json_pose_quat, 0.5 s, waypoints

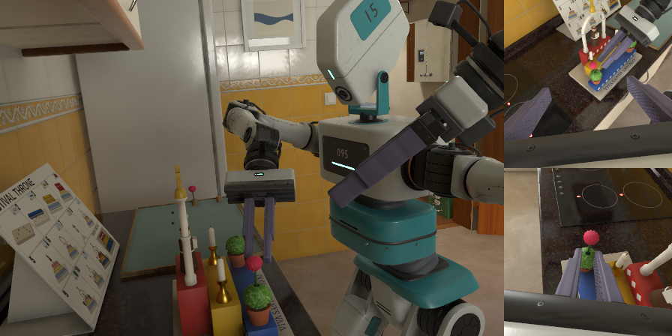R 491 261 153, 36 68 -64, 88 -47 0, 20. L 411 437 310, 50 -59 -64, -76 -64 0, 128. Base. Camera 712 867 450, -34 -92 -22, -93 36 -8
{"right": {"position": [0.491, 0.261, 0.153], "rotation": [0.217, -0.776, -0.467, -0.365], "gripper": 0.020}, "left": {"position": [0.411, 0.437, 0.310], "rotation": [0.178, 0.821, -0.382, 0.385], "gripper": 0.128}, "base": [0.000, 0.000, 0.000]}

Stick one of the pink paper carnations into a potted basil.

{"right": {"position": [0.491, 0.262, 0.174], "rotation": [0.215, -0.777, -0.468, -0.362], "gripper": 0.034}}
